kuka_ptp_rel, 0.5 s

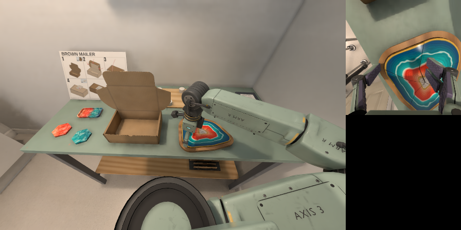R joints 94 106 -79 137 -74 84 -17, 530 -125 47, 5 -3 -100, 87 -48 5, 99. Torso joints 586. Base. Camera 235 -10 515, 68 -8 -73, -12 -99 0

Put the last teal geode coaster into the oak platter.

PTP_REL {A1 5.18, A2 3.44, A3 15.60, A4 -0.42, A5 5.78, A6 3.55, A7 -1.25}
GRIP(116.0)
